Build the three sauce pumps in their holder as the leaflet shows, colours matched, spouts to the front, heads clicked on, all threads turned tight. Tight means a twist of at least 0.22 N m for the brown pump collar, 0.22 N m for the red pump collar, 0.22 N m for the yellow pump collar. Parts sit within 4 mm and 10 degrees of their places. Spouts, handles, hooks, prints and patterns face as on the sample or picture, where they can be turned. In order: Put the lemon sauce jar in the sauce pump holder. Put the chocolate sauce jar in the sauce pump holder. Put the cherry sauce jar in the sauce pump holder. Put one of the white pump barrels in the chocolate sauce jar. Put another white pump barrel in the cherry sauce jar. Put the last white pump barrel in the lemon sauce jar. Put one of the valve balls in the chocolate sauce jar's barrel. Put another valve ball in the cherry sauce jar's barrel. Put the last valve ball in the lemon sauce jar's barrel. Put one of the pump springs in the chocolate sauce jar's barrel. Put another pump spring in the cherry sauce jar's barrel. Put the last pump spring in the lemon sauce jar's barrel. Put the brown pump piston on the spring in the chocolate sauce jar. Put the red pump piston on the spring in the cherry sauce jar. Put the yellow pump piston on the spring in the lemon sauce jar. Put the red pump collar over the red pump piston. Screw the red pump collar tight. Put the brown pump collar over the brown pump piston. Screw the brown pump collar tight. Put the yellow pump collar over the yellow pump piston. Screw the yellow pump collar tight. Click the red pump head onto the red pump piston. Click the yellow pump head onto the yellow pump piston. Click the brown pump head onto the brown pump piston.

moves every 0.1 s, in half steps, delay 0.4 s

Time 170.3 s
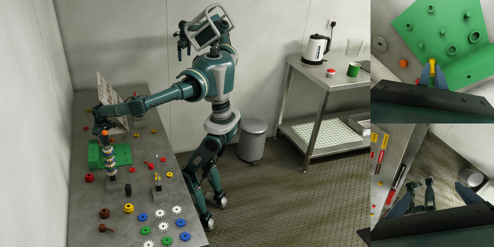C533 R498699756500600500550500587110e563658792 L382772613500600500447500416012e442689575

L510442510
L527424524500502500500
L543418540
L551418554
L553424565
L549430573e493478511
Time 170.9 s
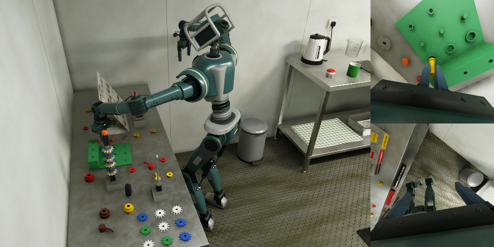C533 R498699756500600500550500587110e563658792 L383766613500600500446500416012e443687574

L545438582e485474523
L539448589
L535458600
L529466605
L524474606502498499500
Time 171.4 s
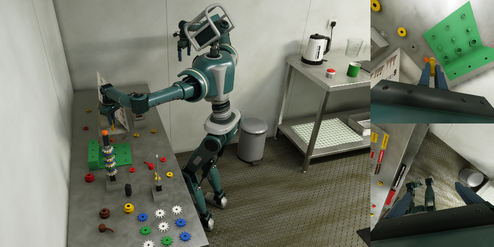C533 R498699756500600500550500587110e563658792 L396744629499600500446499416012e444681572

L520478610
L518484611e468482590
L517488613e471484598
L515492611e478488597
L515496614e485490602
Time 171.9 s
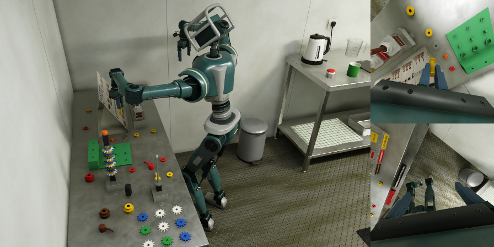C533 R498699756500600500550500587110e563658791 L404734656500600500446500416012e434676589

L514498612e492494602
L514498612
L515498611
L517500613
L516500608
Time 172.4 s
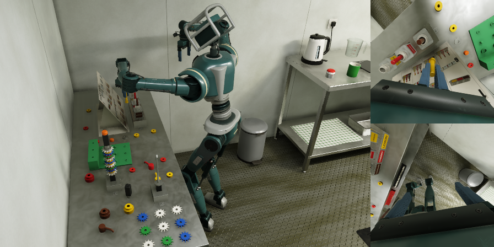C533 R498699756500600500550500587110e563658792 L408732682501600500447500415012e430673610

L518502601
L513508580
L507518551
L502520524
L501512507
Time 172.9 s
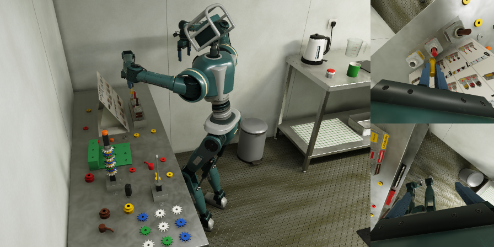C533 R498699756500600500550500587110e563658791 L412732711501600500447500415012e432674639

hold
hold
hold
hold
hold
